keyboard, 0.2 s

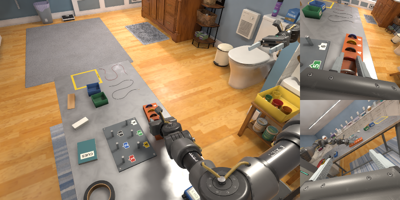R 548 451 857, -87 20 -44, -36 36 86, 110. L 30 668 585, -27 53 81, 95 0 31, 36. Camera 1566, 0 68 73, 100 0 0

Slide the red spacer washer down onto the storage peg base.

L> x6
